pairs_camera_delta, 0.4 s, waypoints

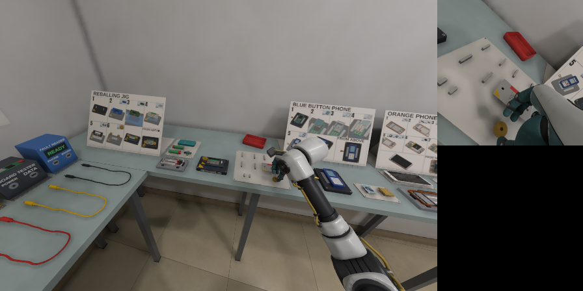R 250 126 622, -5 85 53, 7 -53 85, 31, tips 15 24 124, 24 70 126, 6 70 125, -10 40 66, -21 39 59. Base. Camera 461, 5 -84 -53

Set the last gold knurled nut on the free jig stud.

position x=-2 y=+21 z=+12 rotation rx=+0.0 ry=+0.1 rz=+0.1 grip=-1 thumb thumb_x=+0 thumb_y=+0 thumb_z=+0 middle middle_x=+0 middle_y=+0 middle_z=+0 ring ring_x=+0 ring_y=+0 ring_z=+0 little little_x=+0 little_y=+0 little_z=-1 | base forward=+0 left=+0 turn_left=+0.0
